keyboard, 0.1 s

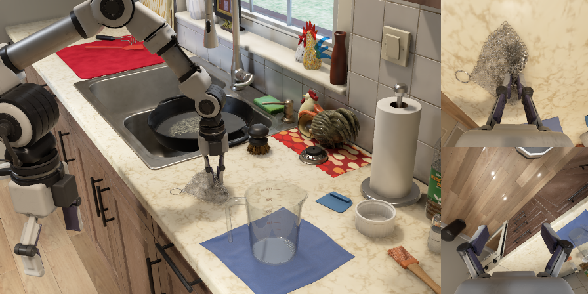R -267 495 644, 0 100 0, 28 0 96, 96. L -51 737 1236, 1 100 -1, 99 0 17, 10. Camera 759, -2 46 89, 100 5 0

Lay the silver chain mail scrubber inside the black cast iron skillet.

L> r14 w2 q1 x5
